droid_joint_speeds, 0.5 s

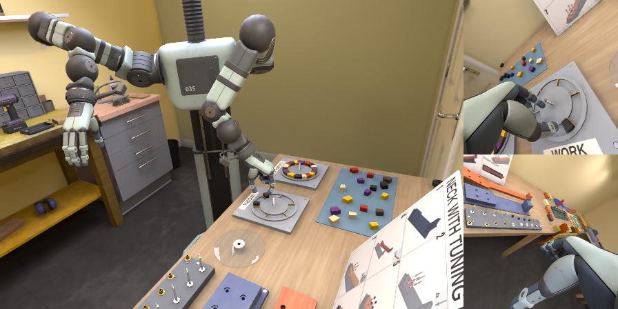R joints 140 45 48 115 57 5 -25, 519 -234 272, 0 0 -100, 100 0 0, 81, tips 13 -10 103, 18 89 104, 3 90 105, -11 90 102. L joints 113 -1 38 110 67 -6 90, 424 170 63, 2 -7 -100, -18 -98 7, 18, tips 13 -19 105, 12 -62 105, 5 -36 62, -8 -33 55. Torso joints 823. Base. Camera 1124 117 526, -90 -3 -43, 1 100 -9

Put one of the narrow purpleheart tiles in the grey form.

[0.00, 0.00, 0.00, 0.00, 0.00, 0.00, -0.01, 0.00, 0.000, 0.000, 0.000, 0.000, 0.000, 0.000, 0.000, 0.000, 0.000, 0.000, 0.000, 0.000, 0.21, 0.49, -0.25, 0.07, 0.03, -0.19, 0.01, 0.79, 0.000, 0.000, 0.000, 0.000, 0.002, 0.000, 0.000, 0.000, 0.000, 0.000, 0.000, 0.000, 0.000, 0.000, 0.000, 0.000]
